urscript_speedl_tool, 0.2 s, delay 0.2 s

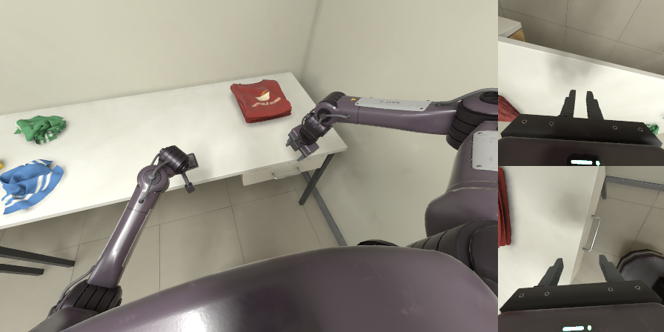R 190 604 495, -12 96 27, 55 29 -79, 69. L -253 601 407, -21 86 46, -91 0 -42, 20. Base. Head -15 55. Camera 1530, 0 82 57, 100 0 0

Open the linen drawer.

speedl(in_tool([-0.018, 0.153, 0.014, 0.55, 0.15, 0.28]), a=5) # right
rq_move(118) # right
speedl(in_tool([0.001, 0.000, -0.002, 0.00, 0.00, 0.00]), a=5) # left
rq_move(209) # left
set_base([0.000, 0.000, 0.00])
set_head([0.00, 0.00])
